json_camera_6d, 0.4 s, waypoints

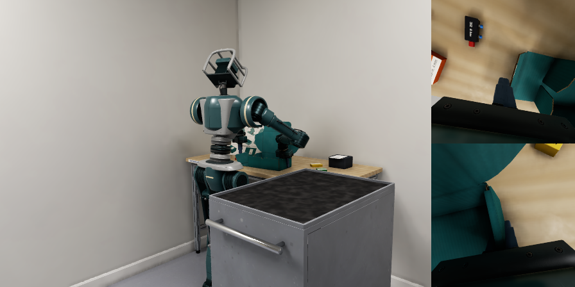R 492 151 2396, 25 88 40, 75 8 -66, 9. L 189 65 2637, 6 99 12, 74 3 -67, 0. Base. Camera 533, -3 -99 -14
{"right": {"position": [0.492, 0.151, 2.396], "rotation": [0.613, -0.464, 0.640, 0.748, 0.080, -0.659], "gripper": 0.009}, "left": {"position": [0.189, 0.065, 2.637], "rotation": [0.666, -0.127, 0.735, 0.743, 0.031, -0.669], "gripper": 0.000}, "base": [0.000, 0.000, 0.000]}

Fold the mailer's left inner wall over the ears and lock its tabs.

{"right": {"position": [0.493, 0.163, 2.397], "rotation": [0.605, -0.489, 0.629, 0.749, 0.080, -0.658], "gripper": 0.000}, "left": {"position": [0.211, 0.129, 2.631], "rotation": [0.666, -0.125, 0.735, 0.745, 0.072, -0.663], "gripper": 0.001}, "base": [0.000, 0.000, 0.000]}
